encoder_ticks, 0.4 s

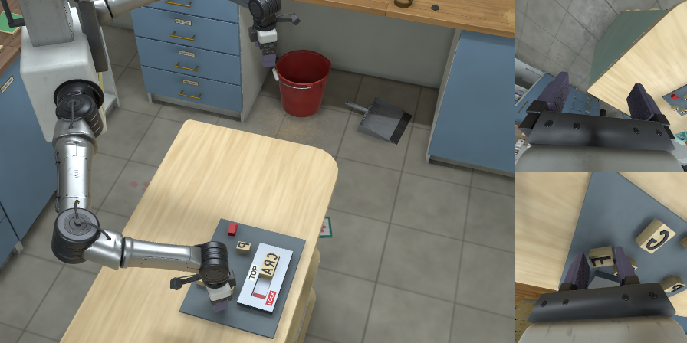R joints 94 98 -113 91 -91 71 -13, 319 -675 902, 0 0 -100, -11 99 0, 43. L joints 98 12 -86 70 95 -98 59, 600 19 1122, 0 0 -100, 0 -100 0, 94. Torso joints 417. Camera 260 -1530 2368, 13 65 -75, 98 -21 -1
3119,3165,761,3087,1012,2854,1901,43,3159,2182,1071,2850,3131,934,2724,94,417

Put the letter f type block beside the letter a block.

3110,3159,752,3082,1015,2836,1902,40,3159,2182,1071,2850,3132,934,2724,94,417
